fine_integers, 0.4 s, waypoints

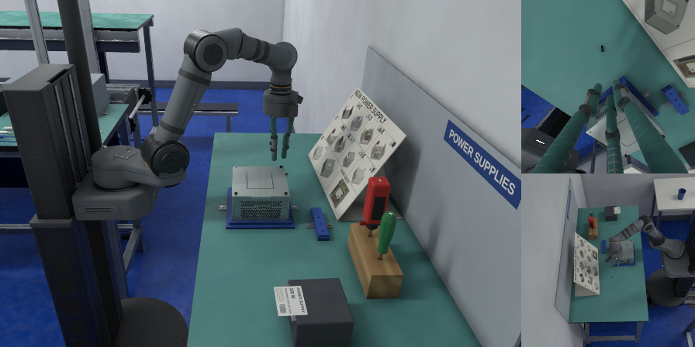R 522 109 111, 0 -1 -100, 100 -3 0, 26. Base. Camera 400 -1067 688, 5 87 -48, 100 -4 3
52213,10876,11058,22431,21850,-141,2590,0,0,0

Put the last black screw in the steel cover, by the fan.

55643,16612,4775,23873,20264,38,2590,-11,0,0
